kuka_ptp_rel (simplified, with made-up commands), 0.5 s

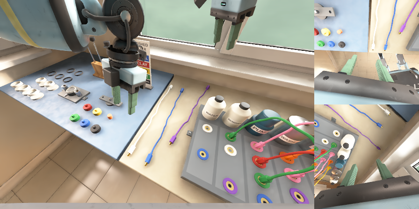R joints 152 20 -98 59 -85 111 -71, 629 -228 313, 9 -27 -96, 96 28 1, 56. L joints 154 22 -106 99 -54 96 34, 439 100 199, -22 17 -96, -61 -79 0, 56. Torso joints 297. Base. Head 0 48. Camera 226 -1 436, 67 0 -74, 0 -100 0

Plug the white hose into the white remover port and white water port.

R: PTP_REL {A1 0.02, A2 0.07, A3 0.01, A4 0.10, A5 0.01, A6 0.00, A7 0.04}
SET_base({forward 32.4, left -36.8, turn_left 9.54})
